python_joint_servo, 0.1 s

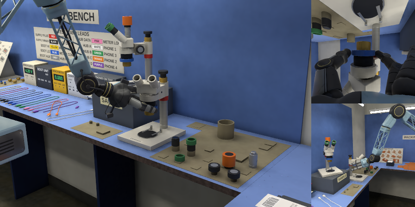R joints -25 50 -12 112 56 -44 -98, 844 22 152, 76 -47 -46, 54 84 4, 70, tips 0 -48 176, 30 125 157, 0 45 178, -30 125 157. Torso joints 625. Base. Camera -322 -855 599, 78 56 -29, 58 -82 -2
arm.servo_j([-0.433, 0.880, -0.216, 1.956, 0.986, -0.767, -1.714])
arm.gripper.move(0.070)
arm.move_thumb(0.000, -0.048, 0.176)
arm.move_index(0.030, 0.125, 0.157)
arm.move_middle(0.000, 0.045, 0.178)
arm.move_ring(-0.030, 0.125, 0.157)
torso.move(0.625)
base.move(0.000, 0.000, 0.000)

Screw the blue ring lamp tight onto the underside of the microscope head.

arm.servo_j([-0.409, 0.905, -0.132, 1.844, 1.334, -0.852, -1.935])
arm.gripper.move(0.071)
arm.move_index(0.030, 0.124, 0.157)
arm.move_ring(-0.030, 0.126, 0.156)
